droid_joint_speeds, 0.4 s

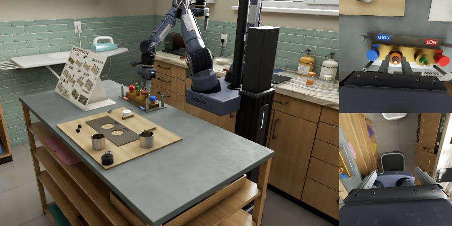R joints -42 10 -3 90 -15 92 39, 348 -80 367, 0 0 -100, 0 -100 0, 110. L joints -32 52 -100 131 59 48 -12, 256 408 86, 1 10 -100, 100 -7 0, 32. Torso joints 561. Base. Camera -947 1272 563, 70 -60 -38, -65 -76 1

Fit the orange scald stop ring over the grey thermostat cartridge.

[0.00, 0.00, 0.00, 0.00, 0.00, 0.00, 0.00, 0.00, 0.03, 0.00, 0.06, 0.01, 0.04, -0.05, -0.02, 0.79, 0.000, 0.000, 0.000, 0.000]
